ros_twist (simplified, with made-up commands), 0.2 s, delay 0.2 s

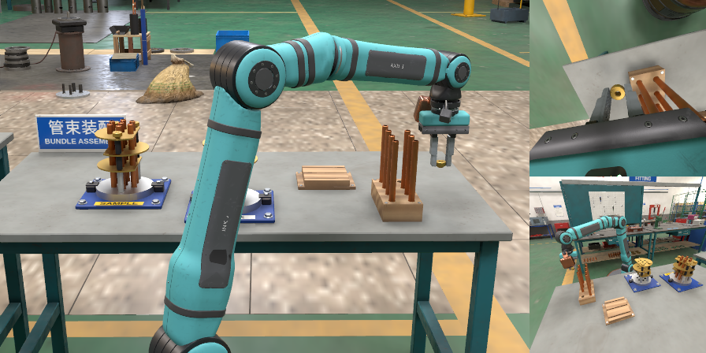R 214 -679 170, 0 0 -100, 33 94 -1, 25. Base. Camera -1176 277 680, 89 -32 -32, -34 -94 0

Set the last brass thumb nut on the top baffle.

twist: {linear: {x: 0.072, y: 0.207, z: 0.074}, angular: {x: 0.01, y: 0.00, z: 0.69}}
gripper: {position: 0.000}
cmd_vel: {linear: {x: 0.000, y: 0.000}, angular: {z: 0.00}}
